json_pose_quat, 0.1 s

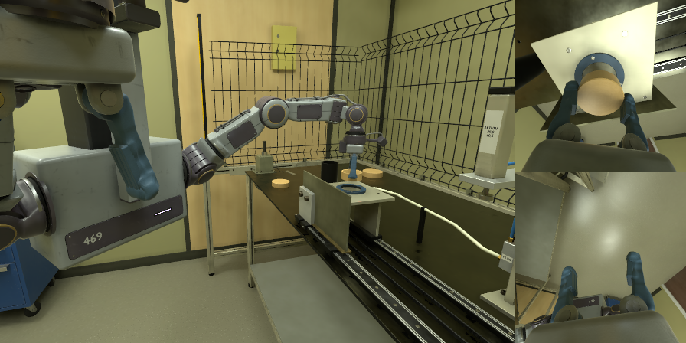R 450 -239 1241, 0 0 -100, 0 -100 0, 72. L 377 567 1074, 0 0 -100, 34 -94 0, 60. Base. Camera 621 -296 1294, -56 79 -25, 82 58 -1
{"right": {"position": [0.450, -0.239, 1.241], "rotation": [0.000, 1.000, 0.000, 0.000], "gripper": 0.072}, "left": {"position": [0.377, 0.567, 1.074], "rotation": [0.001, 0.985, 0.172, -0.002], "gripper": 0.060}, "base": [0.000, 0.000, 0.000]}

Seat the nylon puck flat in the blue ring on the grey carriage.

{"left": {"position": [0.377, 0.569, 1.056], "rotation": [0.000, 0.985, 0.173, 0.000], "gripper": 0.051}}
